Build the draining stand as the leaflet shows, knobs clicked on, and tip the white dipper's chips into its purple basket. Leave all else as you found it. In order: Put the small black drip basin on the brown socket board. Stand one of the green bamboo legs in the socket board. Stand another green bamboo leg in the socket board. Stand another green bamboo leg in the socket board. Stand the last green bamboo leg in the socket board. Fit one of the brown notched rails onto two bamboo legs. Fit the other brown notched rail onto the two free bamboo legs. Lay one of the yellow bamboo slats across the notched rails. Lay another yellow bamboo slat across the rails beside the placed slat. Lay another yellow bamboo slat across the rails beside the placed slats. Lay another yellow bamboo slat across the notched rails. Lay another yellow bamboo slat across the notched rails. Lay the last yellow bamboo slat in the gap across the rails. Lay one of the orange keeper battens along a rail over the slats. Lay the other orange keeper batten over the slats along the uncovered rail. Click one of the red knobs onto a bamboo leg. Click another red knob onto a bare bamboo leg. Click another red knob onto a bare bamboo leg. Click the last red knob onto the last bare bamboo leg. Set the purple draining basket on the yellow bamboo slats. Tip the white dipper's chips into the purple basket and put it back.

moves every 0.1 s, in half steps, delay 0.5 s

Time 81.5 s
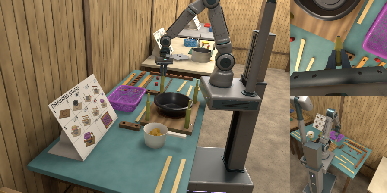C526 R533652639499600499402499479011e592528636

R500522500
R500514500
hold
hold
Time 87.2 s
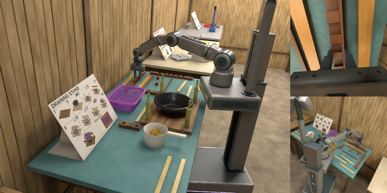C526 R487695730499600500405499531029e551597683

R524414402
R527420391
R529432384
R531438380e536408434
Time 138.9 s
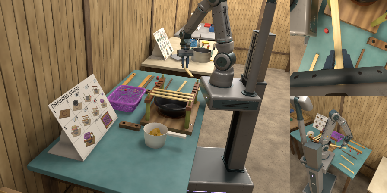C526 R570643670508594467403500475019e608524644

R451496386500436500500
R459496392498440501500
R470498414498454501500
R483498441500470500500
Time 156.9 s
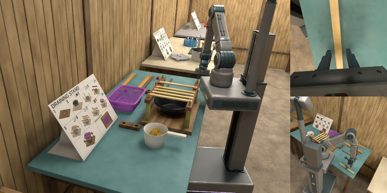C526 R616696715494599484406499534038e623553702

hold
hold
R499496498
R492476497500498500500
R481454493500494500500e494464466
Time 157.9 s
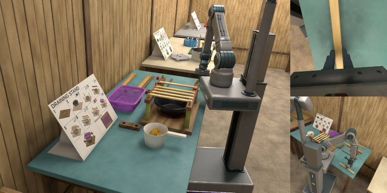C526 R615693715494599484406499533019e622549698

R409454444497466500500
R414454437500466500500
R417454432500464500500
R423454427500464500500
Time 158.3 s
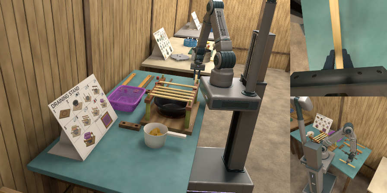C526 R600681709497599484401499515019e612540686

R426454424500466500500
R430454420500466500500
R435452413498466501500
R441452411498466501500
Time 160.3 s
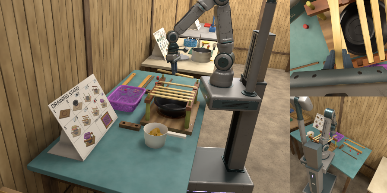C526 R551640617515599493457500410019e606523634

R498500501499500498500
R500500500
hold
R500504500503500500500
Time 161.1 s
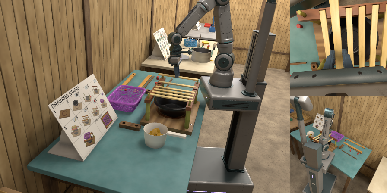C526 R553639607516599494470499405019e605523633

R500544500517500496500
R500528500
R502516499
R500512497497500500500
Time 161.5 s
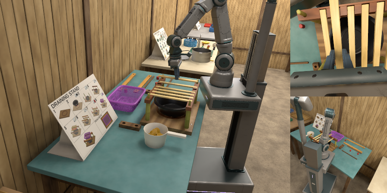C526 R553645607519598505470510405019e594527634

R497510497487500503500
R500508500475500508500
R503508503471500509500
R500508503475500508500
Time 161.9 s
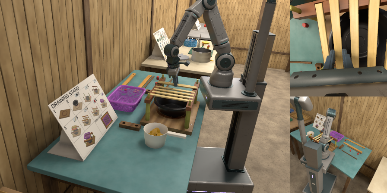C526 R553654607522596514470521407019e586530632

R498506501486500505500
hold
hold
hold
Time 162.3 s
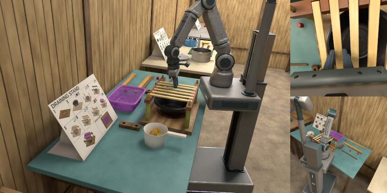C526 R553656606519598503470509405019e588529636

R502502499500500500513
hold
hold
hold
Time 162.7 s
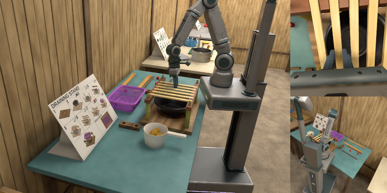C526 R553656607516599495470500405019e589529638

hold
hold
R497476508500496500508
R490452519500492500500
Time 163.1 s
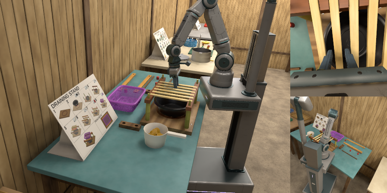C526 R553657606516599495470500405032e589529638

R472440553500478503500
R455444585498464504500
R441456612498454504500
R438466621501450504500
R435478623501446504500e485512550
R433486624503446503500e478518559
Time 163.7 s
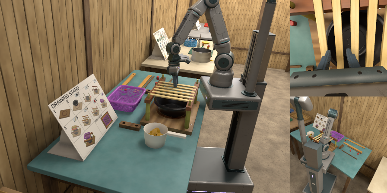C526 R552650609516599495474500404040e596527639

R433492627501446502500
R433492624501446502500
R433490624501446502500
R433490624504446502500
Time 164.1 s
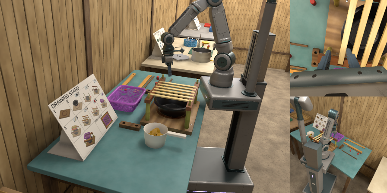C526 R539642631513599500506499400040e597527646

R433492624503446500500
R432492623503446500500
R433492624504446499500e470550566
R432490623504446499500
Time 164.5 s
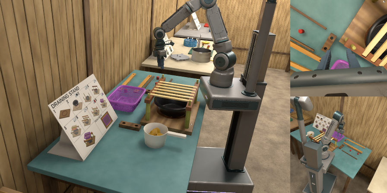C526 R526640657511599505543499410040e591533659

R434492619504448499500
R439492612504452499500
R453494586504462499500
R468496557504474499500
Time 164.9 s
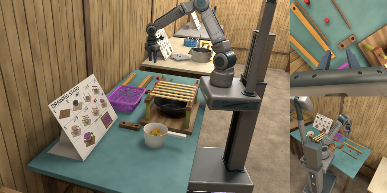C526 R512637682508599510573501432040e585542672

R483498526502486499500
hold
hold
hold
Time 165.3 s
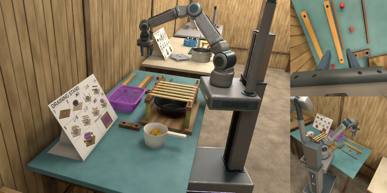C526 R499636707505599514592501461040e579553682

hold
R500500500
R501510502501500502460
R504530502
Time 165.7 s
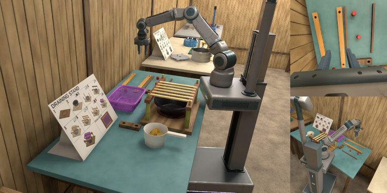C526 R496635712504599516595500470040e577556684

R504556502500500500500
R503578500
R500594497e483536520
R500598497e482540521
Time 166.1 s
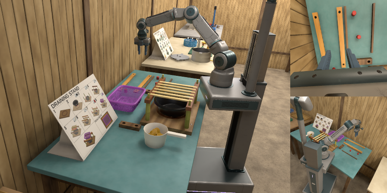C526 R496636712504599516595501470028e577555684

R502598499e479542518
R500598500e475542514
R500598497e474546512
R500598497e474548512
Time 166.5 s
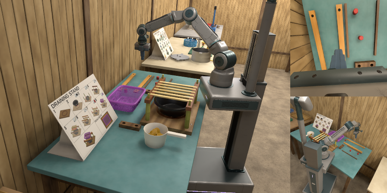C526 R497650712504599516595501470000e575560686

R502594496e475548511
R502586499e475548508
R499570498e481540506
R499548498e486528502
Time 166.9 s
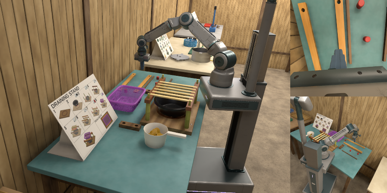C526 R497671712504599516595501469000e570569690

R500530500e491518502
R500518500e496512501
R496510501e496510501
R489504502e494512500
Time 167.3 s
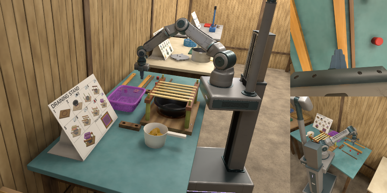C526 R497688711504599516595501469000e565579691

R481504506
R480504507
R483504504
hold
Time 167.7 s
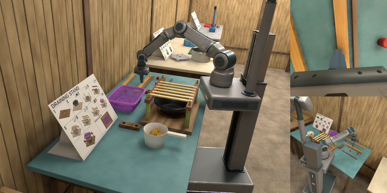C526 R497693711504599516595501469000e564582692

R499496498
R504484499
R510474496
R516470494
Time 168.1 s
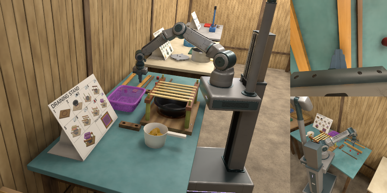C526 R493693712504599516595501469000e562584692

R516476494
hold
hold
hold
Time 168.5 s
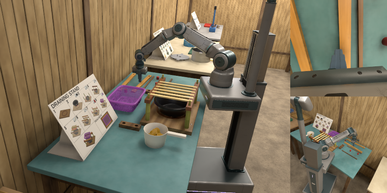C526 R494690712504599516595501469000e563582691

hold
R502478499500500500540
R503456500500502500500
R503426500
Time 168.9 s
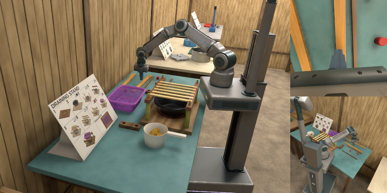C526 R496687711504599516595501469000e565579691

R503408500500502500500
R502396499500502500500
R503394497500504500500e529450488
R504394499e529452488
R503394500500504500500e527456485
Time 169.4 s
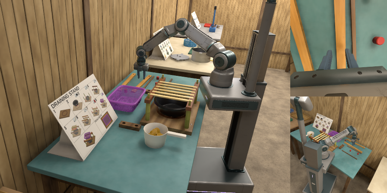C526 R496681711504599516595501469040e567574690

R502396499e522460483
R503404497499502498500
R503424500499502498500
R503450500
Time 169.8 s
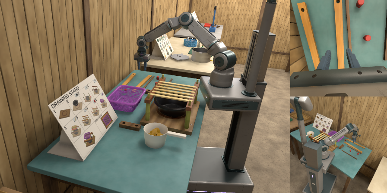C526 R497660711504599516594502467040e573563687

R500474500
hold
hold
hold
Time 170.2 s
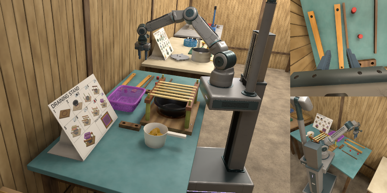C526 R498640711504599516594501466040e577555684

hold
R500524500
R500550500
R500578500
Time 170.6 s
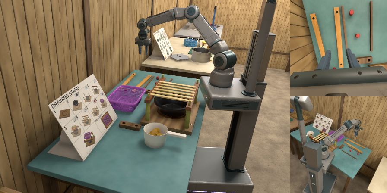C526 R498635711505599515594501465040e578554683

R500594500
R500604500
R500606500e477544520
R500606500e476548521
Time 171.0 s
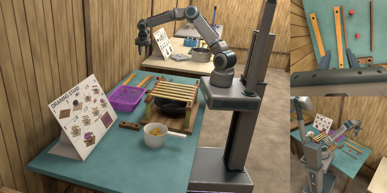C526 R498640711505599516594501465040e577556684

R502606499e476550518
R500606500e472552514
R500602500e472556511
R500592500e475554511
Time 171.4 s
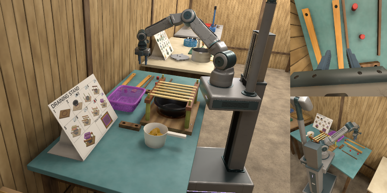C526 R497660711505599515594501465040e572564687

R499580498
R499558498
R502538499
R501516502
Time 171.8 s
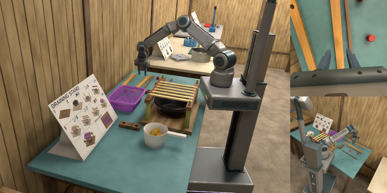C526 R498682711505599515594501465040e567575691

R500504500
hold
hold
R500498500500500500460
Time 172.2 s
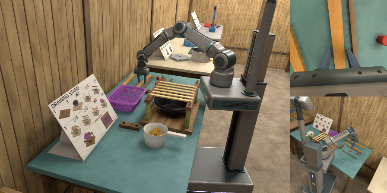C526 R497695711505599515594501465040e563582692

hold
hold
R500500500
R502488499
R502466496
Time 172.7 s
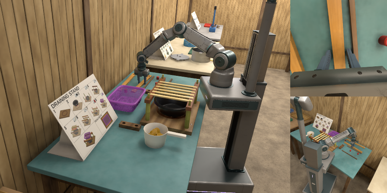C526 R497695711505599515594501465040e563583692

R507434486
R516406470
R525392452
R534394433e544406465
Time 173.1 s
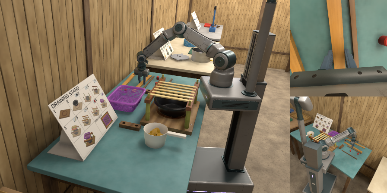C526 R498695711505599515594501465029e563582692

R541406416e544410459
R549420404e544414453
R554430397e543420446
R555436393500498500500e545426442
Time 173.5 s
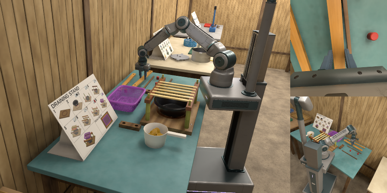C526 R500678705504599516594501465029e569568688

R555436393
R558434396
R560436395
R561440394499498498500
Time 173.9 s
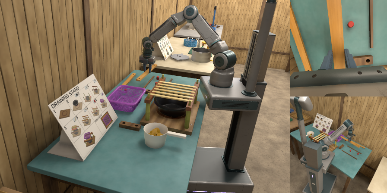C526 R510661687505599516594501465029e578550678

R563450389
R564468388
R567484386499498498500
R569494384
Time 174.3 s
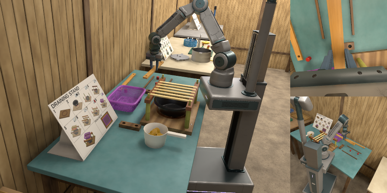C526 R522648666504599516594502466029e589536665

R570496383e535480446
R573498383
R573498386499498498500
R574498385
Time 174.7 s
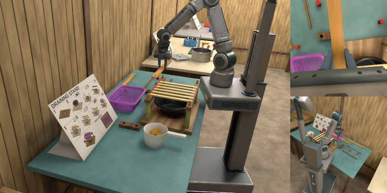C526 R535641643504599517594501467029e599527650

R574498385
R574498385
R573498389499498498500
R572498394
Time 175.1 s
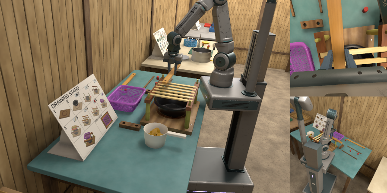C526 R550640620505598517595501468029e606523638

R566500411
R548500434
R527500461
R511498482
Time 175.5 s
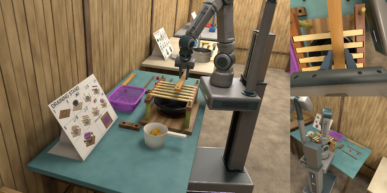C526 R566640597505598517595501469029e611522630

hold
hold
hold
R497518500498498501500
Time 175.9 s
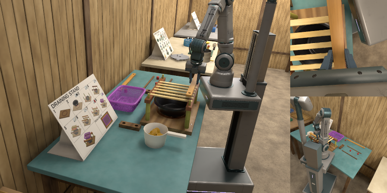C526 R576640584505598517595500469029e610522627

R499534498
R499538498
R499528498
R500520500
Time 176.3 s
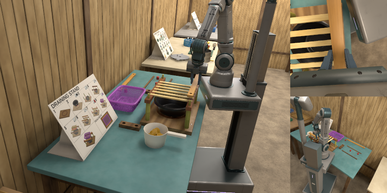C526 R576640583505598516595500469029e610522627

R500518500
R500524500
R500532500
R500532500
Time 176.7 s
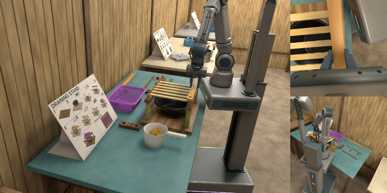C526 R576646583505599516595500470029e601524628

R500524500e470512497
R501512502e484506500
Re496502501
R500502500
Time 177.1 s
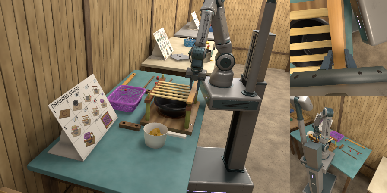C526 R576651583505599516595500470029e594527627

hold
R500502500498500501515
hold
hold
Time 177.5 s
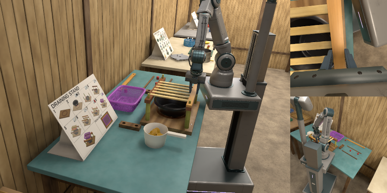C526 R576654583505599516595500470029e591528627

R500500500500500500500
hold
hold
R497476505501502502506
R491454514501508502500
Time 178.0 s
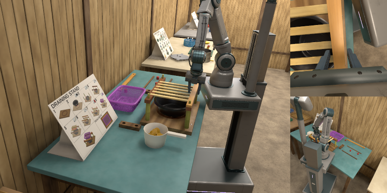C526 R576654583504599516595500470044e591528626

R469448540502526506500
R444462570504546507500
R426476591507558508500
R421486598508562509500
R420490599508564512500
R421492601509564513500
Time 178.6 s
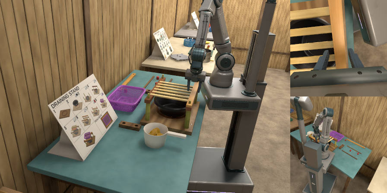C526 R575649584504599516594502466050e600525629

R421492601509564513500
R420492599509564513500e469512535
R420492599508564515500e463514537
R418492601508564515500
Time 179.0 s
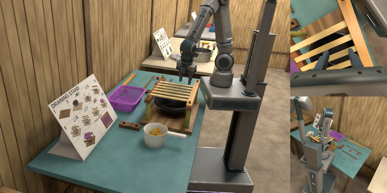C526 R560644603505598518573509432050e604524632

R420492599508564515500
R421498598509564513500
R420512599510564515500
R420526599509562516500
